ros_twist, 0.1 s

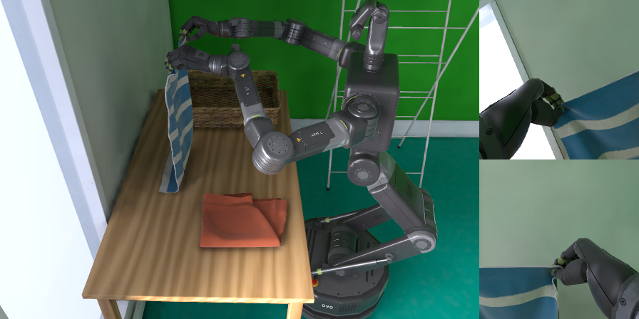R 688 17 503, 61 62 -49, 73 -20 66, 0, tips 16 38 125, 22 50 126, 2 46 124, -13 47 122, -27 49 110. L 630 238 504, 81 -4 -58, -58 -19 -79, 0, tips 15 -47 120, 20 -62 126, 4 -59 126, -12 -52 122, -28 -54 109. Base. Camera 99 1342 1080, 21 -75 -62, -96 -27 0

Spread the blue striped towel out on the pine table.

right_twist: {linear: {x: -0.077, y: -0.027, z: -0.079}, angular: {x: -0.12, y: 0.11, z: 0.06}}
right_gripper: {position: 0.000}
right_thumb: {thumb_x: 0.000, thumb_y: 0.000, thumb_z: 0.000}
right_index: {index_x: 0.000, index_y: 0.000, index_z: 0.000}
right_middle: {middle_x: 0.000, middle_y: 0.000, middle_z: 0.000}
right_ring: {ring_x: 0.000, ring_y: 0.000, ring_z: 0.000}
right_little: {little_x: 0.000, little_y: 0.000, little_z: 0.000}
left_twist: {linear: {x: -0.085, y: -0.024, z: -0.086}, angular: {x: -0.10, y: 0.20, z: -0.04}}
left_gripper: {position: 0.000}
left_thumb: {thumb_x: 0.000, thumb_y: 0.000, thumb_z: 0.000}
left_index: {index_x: 0.000, index_y: 0.000, index_z: 0.000}
left_middle: {middle_x: 0.000, middle_y: 0.000, middle_z: 0.000}
left_ring: {ring_x: 0.000, ring_y: 0.000, ring_z: 0.000}
left_little: {little_x: 0.000, little_y: 0.000, little_z: 0.000}
cmd_vel: {linear: {x: 0.000, y: 0.000}, angular: {z: 0.00}}
